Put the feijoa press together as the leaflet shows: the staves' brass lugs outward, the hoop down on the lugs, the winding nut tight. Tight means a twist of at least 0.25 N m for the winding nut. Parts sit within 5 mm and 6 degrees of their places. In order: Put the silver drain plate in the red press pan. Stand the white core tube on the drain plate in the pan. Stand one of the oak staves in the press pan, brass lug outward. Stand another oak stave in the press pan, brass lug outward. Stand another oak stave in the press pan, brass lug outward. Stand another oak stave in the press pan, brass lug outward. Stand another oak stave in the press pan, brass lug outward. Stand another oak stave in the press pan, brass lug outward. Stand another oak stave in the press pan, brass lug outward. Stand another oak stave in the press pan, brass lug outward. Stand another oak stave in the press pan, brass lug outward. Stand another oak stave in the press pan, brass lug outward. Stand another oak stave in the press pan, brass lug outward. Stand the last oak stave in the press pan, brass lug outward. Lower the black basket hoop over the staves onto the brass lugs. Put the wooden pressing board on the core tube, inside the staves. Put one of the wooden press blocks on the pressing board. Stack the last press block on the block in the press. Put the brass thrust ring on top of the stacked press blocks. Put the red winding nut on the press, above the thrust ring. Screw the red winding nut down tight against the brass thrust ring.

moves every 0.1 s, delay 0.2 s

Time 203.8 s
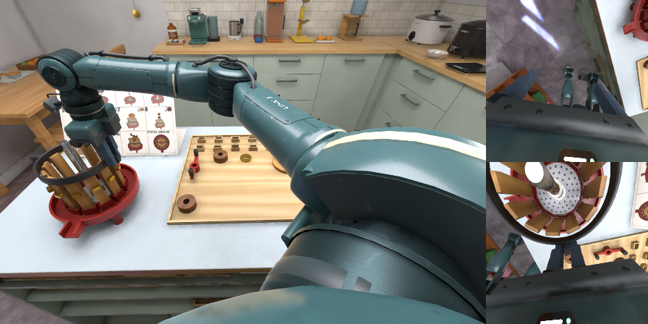C541 R419586355499600501498499600014e494536349 L390544253500600500565500576110e391502180 E450541

R500509500
R499503500
hold
hold
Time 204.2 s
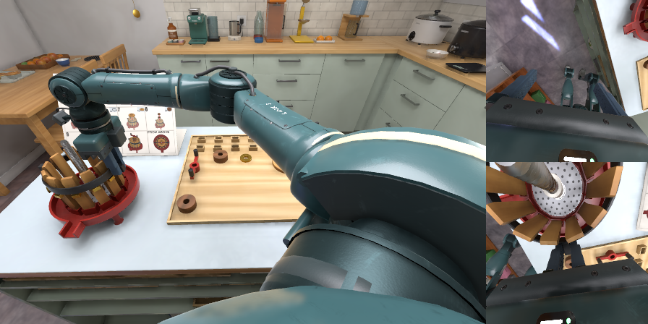C541 R419593354499600501498499600014e494540350 L390544253500600500565500576110e391502180 E450541

R500500500500500500511
hold
hold
hold
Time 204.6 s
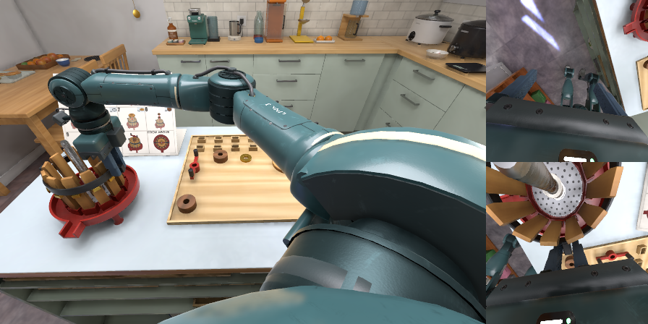C541 R419593355499600501498499600024e494540349 L390544253500600500565500576110e391502180 E450541

hold
hold
R500493500500500500539
R501485500
R504480501
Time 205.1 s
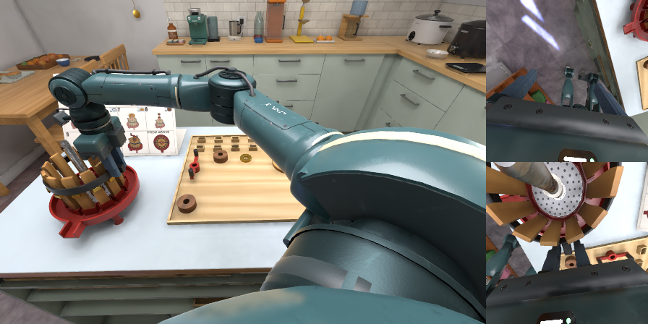C541 R419593355499600501498499600025e494540350 L390544253500600500565500576110e391502180 E450541

R509479503500501501500e510487505
R522486508500502503500
R535495513500502504500
R545503518500503505500
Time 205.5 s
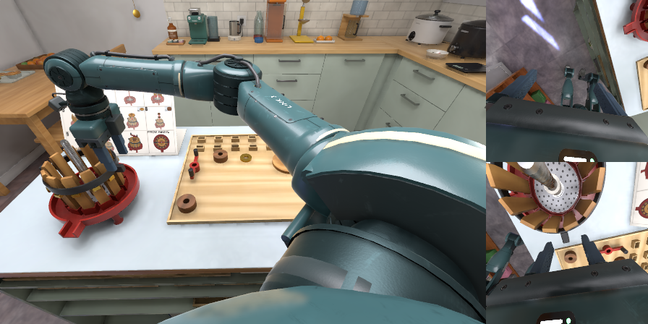C541 R422584356498600501499499600058e497536351 L390544253500600500565500576110e392502180 E450541

R551508519500503506500
R553511519500503507500
R554511520500503506500e566506504
R554510521500504506500e564502498
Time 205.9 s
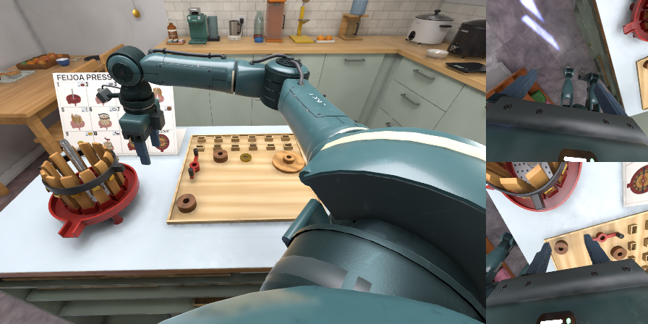C541 R442586363489599502504499600064e519538358 L390543253500600500565500576110e391502180 E450541

R554510520500504506500
R554511520500503506500
R554510521500503506500
R554510521500503506500
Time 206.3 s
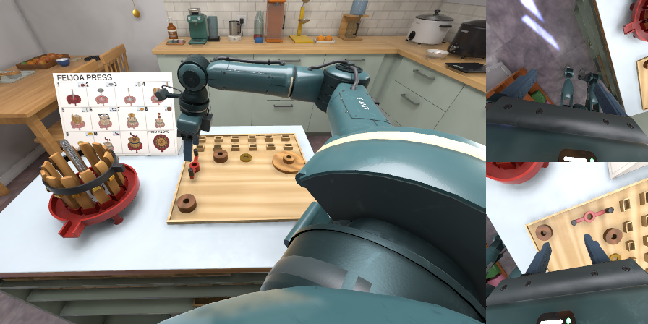C541 R467591372479598503509499600064e548540358 L390544253500600500565500576110e391502180 E450541

R554510520501503507500
R553510520501504507500
R553510520501504506500
R554510520501503506500
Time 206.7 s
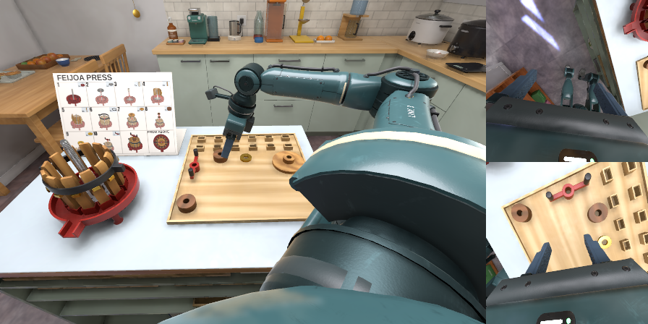C541 R491595381469595505514499599064e573540348 L390544253500600500565500576110e391502180 E450541

R554510520501503506500
R554509521501504506500
R553510521501504506500
R550512520501503506500e515501482
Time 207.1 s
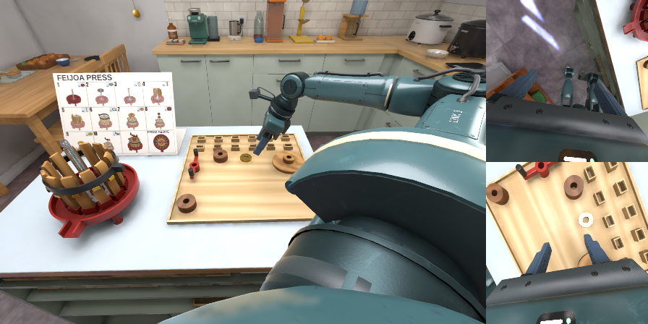C541 R515599390461592509520499598064e588537335 L390544253500600500565500576110e391502180 E450541

R544514517501502505500
R531518512501502504500
R518522507501501502500
R508519504
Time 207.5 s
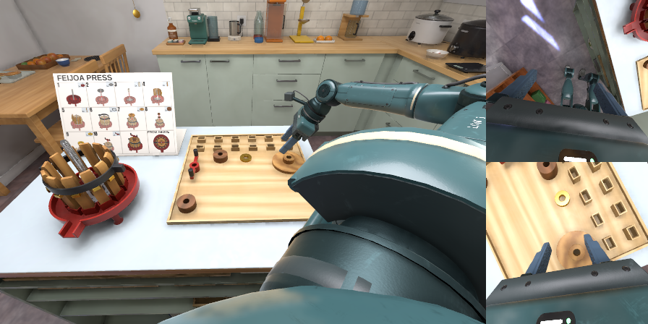C541 R535605398453588512524500597064e595537327 L390544253500600500565500576110e391502180 E450541

R502513501
R500507500
hold
R500500500
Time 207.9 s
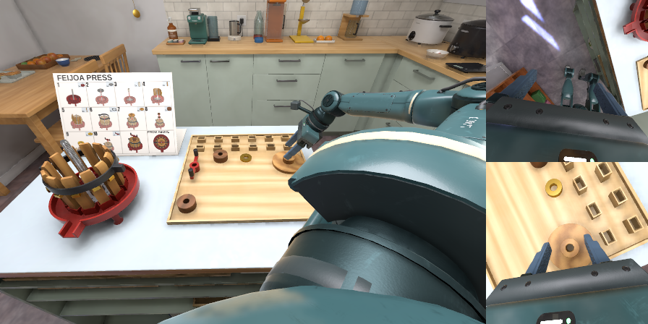C541 R539612399452587512524500597064e594537328 L390544253500600500565500576110e391502180 E450541

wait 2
R500504500500501500500
R501510501
R500516501
R500518501
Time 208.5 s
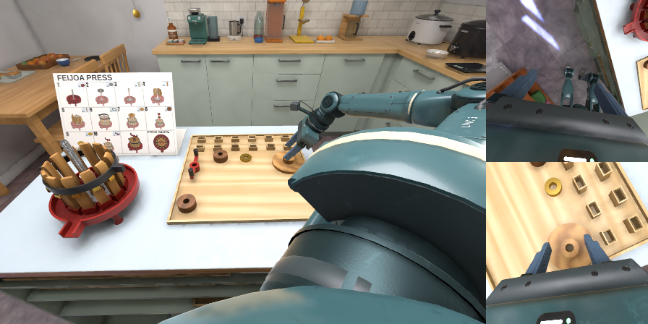C541 R539613399452587513525499597064e594537328 L390544253500600500565500576110e391502180 E450541

R501515500
R500509500
R499504500
hold
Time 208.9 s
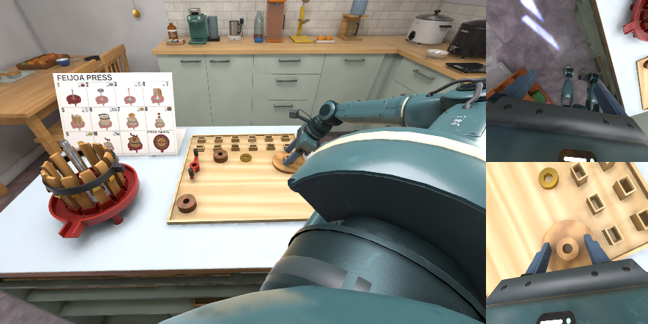C541 R539620399453587513525499597064e592538331 L390544253500600500565500576110e391502180 E450541

hold
R501500500
R501500500500500500469
hold
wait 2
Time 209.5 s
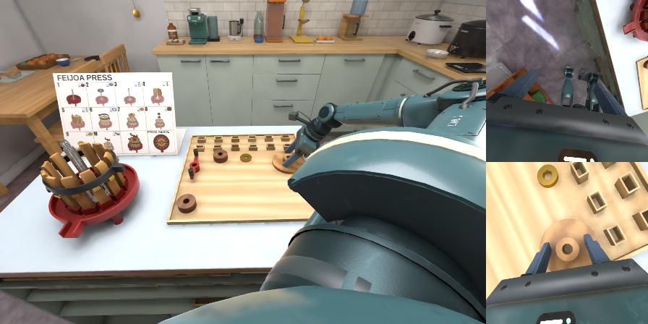C541 R539621399453587513525499597064e592538331 L390544253500600500565500576110e391502180 E450541

hold
hold
hold
hold
hold
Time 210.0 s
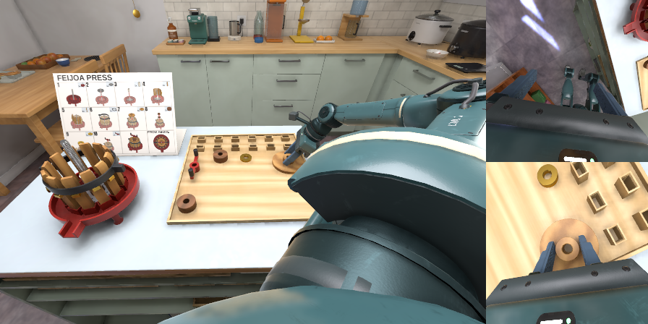C541 R539621399453587513525499597041e592539331 L390544253500600500565500576110e391502180 E450541

hold
hold
R500500500500500500490
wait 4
R500493500
R498485499
R490477496500501500500
R479471492500502500500
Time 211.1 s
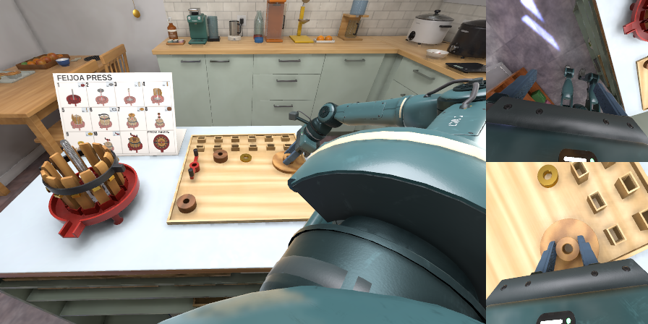C541 R539620399453587513525499597040e592538331 L390544253500600500565500576110e391502180 E450541

R467470487500504500500
R457472483500505500500
R452474481500505500500
R451474481500504501500e494502508
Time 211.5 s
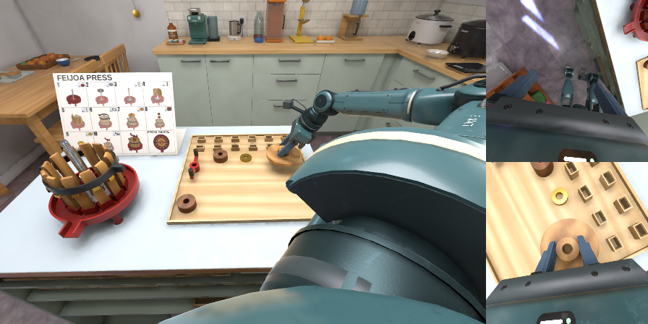C541 R530609396453587515529499596040e594536328 L390544253500600500565500576110e391502180 E450541

R451475481500505501500e491506512
R452474482500505500500
R451475481500505500500
R451475481499505501500
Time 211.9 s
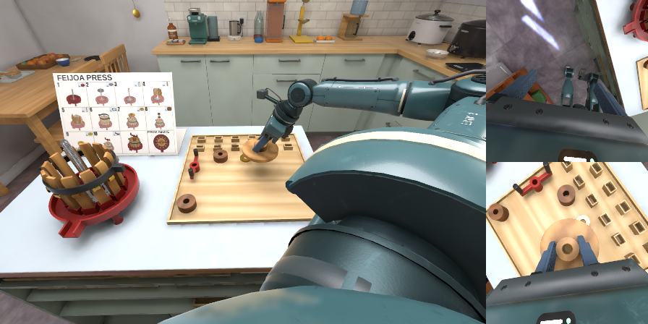C541 R509597388454587519536499593040e592537331 L390544253500600500565500576110e391502180 E450541

R452475481499505501500
R452475481500505500500
R452475482500505500500
R451475482500505501500
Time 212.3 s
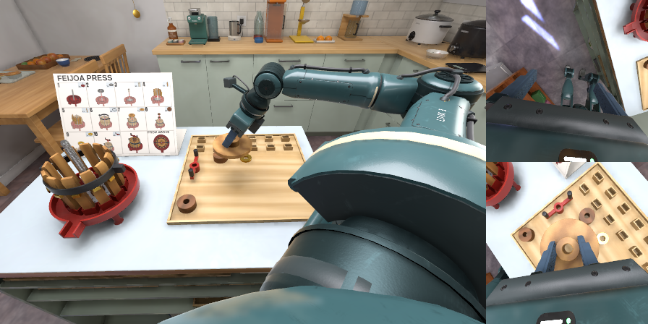C541 R487586379455587522542499591040e582539341 L390544253500600500565500576110e391502180 E450541

R451474482500505501500
R452474481500505500500e448496522
R452475481500505500500e446492517 Le500498500
R452475481500505501500e445490513 Le501499500
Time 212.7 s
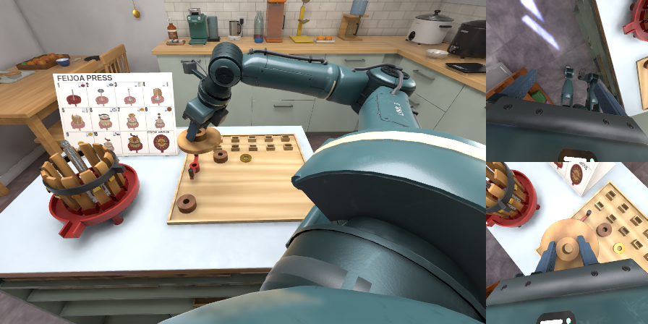C541 R465575371457587525549499587040e563540353 L390544253500600500565500576110e391502180 E450541

R454476482500505501500e447490508
R457477483500504501500e448488503 Le499503501
R463481486500503500500
R471485489500503500500
